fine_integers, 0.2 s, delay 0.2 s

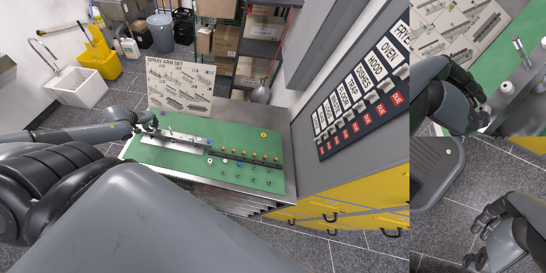R 13 -338 702, -78 0 -62, 62 1 -78, 32, tips 17 23 124, 26 71 125, 6 71 124, -15 71 121. L 367 502 987, 3 -2 -100, -100 -2 -3, 12, tips 17 -32 123, 25 -60 125, 6 -61 124, -13 -40 67. Base. Head 31 57. Camera 110 35 1619, 46 27 -84, 51 -86 0
1331,-33764,70171,-16790,-16921,8079,3158,1698,2272,12390,2570,7090,12470,560,7068,12420,-1473,7108,12121,36679,50210,98737,-22332,21979,-479,1175,1682,-3232,12318,2470,-6025,12466,560,-6089,12420,-1310,-4018,6681,0,0,0,5329,10007

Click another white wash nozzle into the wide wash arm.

1339,-33758,70169,-16788,-16920,8079,3106,1705,2274,12393,2568,7072,12392,560,6996,12469,-1500,7100,12125,36687,50217,98727,-22331,21980,-476,0,1780,-4030,12147,2440,-5308,12365,560,-5436,12264,-1310,-4020,6486,-1,0,3,5324,10005
